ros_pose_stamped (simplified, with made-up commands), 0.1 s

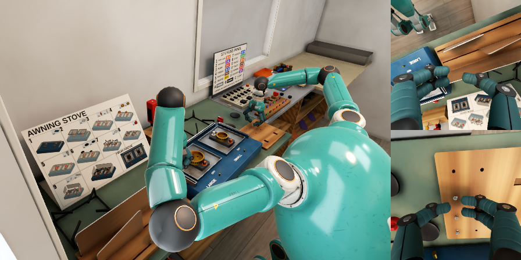R 536 -300 33, 1 0 -100, -99 -14 -1, 17, tips 0 -17 130, 12 16 131, -12 17 131. L 331 391 224, 0 0 -100, 25 97 0, 20, tips 0 19 129, 12 -18 131, -12 -18 131. Base. Camera -137 725 752, 62 -56 -55, -64 -76 5
right_pose: {position: {x: 0.5364, y: -0.3000, z: 0.0330}, orientation: {x: -0.754, y: 0.657, z: -0.004, w: 0.002}}
right_gripper: {position: 0.0167}
right_thumb: {thumb_x: 0.0000, thumb_y: -0.0174, thumb_z: 0.1295}
right_index: {index_x: 0.0115, index_y: 0.0163, index_z: 0.1310}
right_middle: {middle_x: -0.0115, middle_y: 0.0166, middle_z: 0.1305}
left_pose: {position: {x: 0.3306, y: 0.3913, z: 0.2244}, orientation: {x: 0.127, y: 0.992, z: -0.001, w: 0.001}}
left_gripper: {position: 0.0204}
left_thumb: {thumb_x: 0.0000, thumb_y: 0.0192, thumb_z: 0.1293}
left_index: {index_x: 0.0115, index_y: -0.0184, index_z: 0.1307}
left_middle: {middle_x: -0.0115, middle_y: -0.0182, middle_z: 0.1308}
base: {forward: 0.0000, left: 0.0000, turn_left: 0.000}

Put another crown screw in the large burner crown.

right_pose: {position: {x: 0.5370, y: -0.3007, z: 0.0211}, orientation: {x: -0.754, y: 0.657, z: -0.004, w: 0.001}}
right_gripper: {position: 0.0168}
right_thumb: {thumb_x: 0.0000, thumb_y: -0.0175, thumb_z: 0.1295}
right_index: {index_x: 0.0115, index_y: 0.0160, index_z: 0.1308}
right_middle: {middle_x: -0.0115, middle_y: 0.0165, middle_z: 0.1306}
left_gripper: {position: 0.0205}
left_thumb: {thumb_x: 0.0000, thumb_y: 0.0190, thumb_z: 0.1294}
left_index: {index_x: 0.0115, index_y: -0.0185, index_z: 0.1306}
left_middle: {middle_x: -0.0115, middle_y: -0.0187, middle_z: 0.1312}
